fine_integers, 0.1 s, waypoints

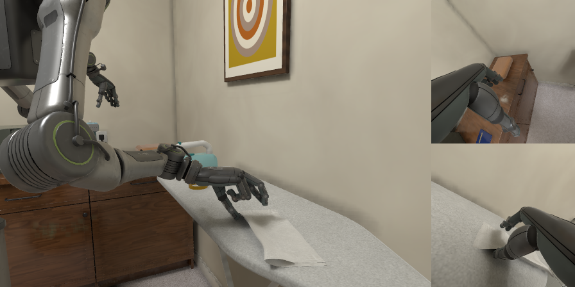R 245 -599 914, 18 -44 -88, 34 -81 47, 66, tips 18 26 152, 30 109 152, 9 111 152, -12 48 74, -26 47 68. L 728 266 1195, 0 0 -100, -100 0 0, 114, tips 18 13 147, 25 -124 148, 5 -124 149, -15 -125 145, -33 -123 122. Camera -483 -795 1205, 92 35 -15, 35 -93 -1
24454,-59852,91443,26022,5291,1306,6631,1758,2601,15184,2997,10933,15243,856,11092,15228,-1172,4823,7384,-2551,4676,6800,72844,26639,119532,22210,-22215,-27,11420,1789,1258,14702,2510,-12408,14843,478,-12448,14910,-1495,-12532,14464,-3344,-12295,12239

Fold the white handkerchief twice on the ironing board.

24002,-59342,91102,26215,5282,1214,11420,1966,-3696,13585,2854,12453,14911,732,12451,14935,-1172,4819,7574,-2515,4680,7029,72868,26610,119505,22213,-22217,-23,11420,1789,1258,14702,2510,-12407,14843,478,-12447,14911,-1495,-12532,14464,-3344,-12294,12240
